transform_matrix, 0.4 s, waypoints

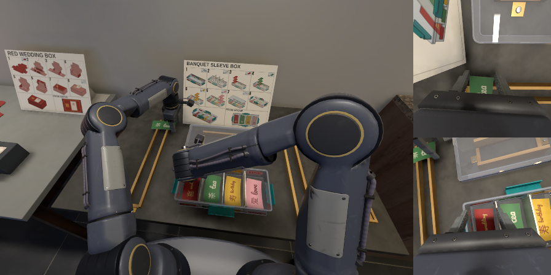R 390 106 72, 47 6 -88, -7 -99 -11, 66. L 647 245 27, 0 0 -100, -100 7 0, 58. Base. Camera 51 12 655, 65 9 -76, 13 -99 0
right matrix: 0.878 -0.067 0.474 0.390 -0.110 -0.992 0.063 0.106 0.465 -0.107 -0.879 0.072; gripper: 0.066
left matrix: -0.072 -0.997 0.001 0.647 -0.997 0.072 -0.003 0.245 0.003 -0.002 -1.000 0.027; gripper: 0.058
base: 0.000 0.000 0.000

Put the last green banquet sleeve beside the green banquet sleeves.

right matrix: 0.877 -0.066 0.477 0.360 -0.108 -0.992 0.062 0.108 0.469 -0.106 -0.877 0.070; gripper: 0.014
left matrix: -0.072 -0.997 0.002 0.647 -0.997 0.072 -0.003 0.244 0.003 -0.002 -1.000 0.027; gripper: 0.052
